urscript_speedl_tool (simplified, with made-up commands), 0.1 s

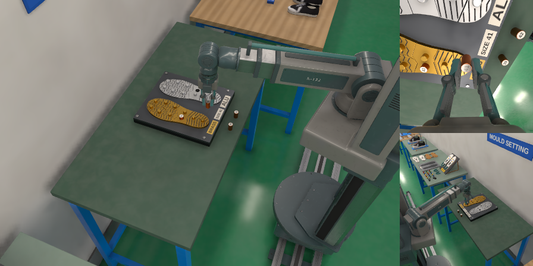R 26 1049 972, 0 100 -1, 99 0 -13, 17. Base. Camera 2009, 0 79 61, 100 1 0

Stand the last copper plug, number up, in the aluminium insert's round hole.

speedl(in_tool([0.210, -0.104, 0.016, 0.00, 0.00, 0.05]), a=5)
rq_move(255)
set_base([0.000, 0.000, 0.00])
